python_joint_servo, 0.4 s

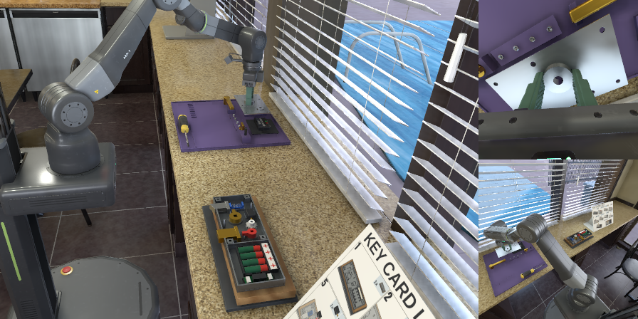R joints -27 55 55 0 70 50, 665 239 957, 0 0 -100, 39 92 0, 37. Torso joints 481. Base. Camera 261 -1140 1544, 23 83 -51, 97 -24 5
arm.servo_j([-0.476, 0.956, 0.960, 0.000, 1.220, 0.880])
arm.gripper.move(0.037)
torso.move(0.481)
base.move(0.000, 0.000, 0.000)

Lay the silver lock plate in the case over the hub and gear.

arm.servo_j([-0.349, 0.830, 1.203, -0.004, 1.105, 0.755])
arm.gripper.move(0.027)
